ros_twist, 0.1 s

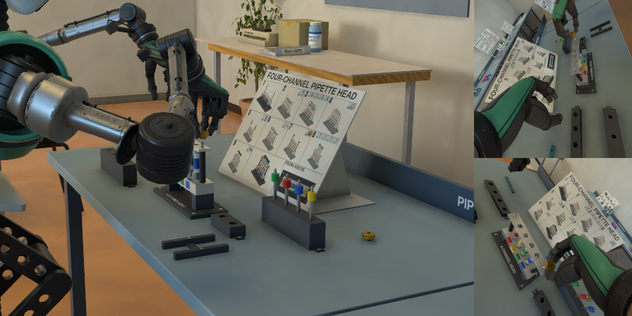R 467 -83 188, 0 0 -100, 87 50 0, 19, tips 15 27 125, 24 61 126, 6 63 125, -10 41 61, -22 40 55. L 490 218 217, 0 -1 -100, -49 87 -1, 33, tips 15 -23 125, 23 -71 125, 6 -71 126, -10 -40 66, -21 -39 60. Base. Camera -206 -1621 548, 43 87 -24, 90 -44 0

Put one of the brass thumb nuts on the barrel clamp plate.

right_twist: {linear: {x: -0.007, y: 0.009, z: -0.006}, angular: {x: -0.09, y: 0.00, z: 0.00}}
right_gripper: {position: 0.004}
right_thumb: {thumb_x: 0.000, thumb_y: 0.000, thumb_z: 0.000}
right_index: {index_x: 0.000, index_y: 0.000, index_z: 0.000}
right_middle: {middle_x: 0.000, middle_y: 0.000, middle_z: 0.000}
right_ring: {ring_x: 0.000, ring_y: 0.000, ring_z: 0.000}
right_little: {little_x: 0.000, little_y: 0.000, little_z: 0.000}
left_twist: {linear: {x: 0.000, y: 0.000, z: 0.000}, angular: {x: 0.00, y: 0.00, z: 0.00}}
left_gripper: {position: 0.034}
left_thumb: {thumb_x: 0.000, thumb_y: 0.000, thumb_z: 0.000}
left_index: {index_x: 0.000, index_y: 0.000, index_z: 0.000}
left_middle: {middle_x: 0.000, middle_y: 0.000, middle_z: 0.000}
left_ring: {ring_x: 0.000, ring_y: 0.000, ring_z: 0.000}
left_little: {little_x: 0.000, little_y: 0.000, little_z: 0.000}
cmd_vel: {linear: {x: 0.000, y: 0.000}, angular: {z: 0.00}}
